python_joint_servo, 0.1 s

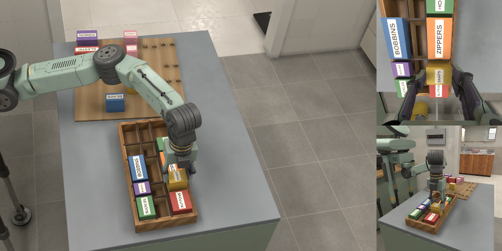R joints 4 107 82 65 -103 -104 18, 702 -382 986, 0 0 -100, 100 0 0, 53. Torso joints 608. Base. Camera 462 -1129 2136, 21 61 -76, 97 -23 8
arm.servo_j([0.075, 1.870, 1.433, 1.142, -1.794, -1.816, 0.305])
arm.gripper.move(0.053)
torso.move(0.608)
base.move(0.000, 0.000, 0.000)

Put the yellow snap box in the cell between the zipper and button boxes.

arm.servo_j([0.065, 1.847, 1.437, 1.170, -1.779, -1.798, 0.294])
arm.gripper.move(0.043)
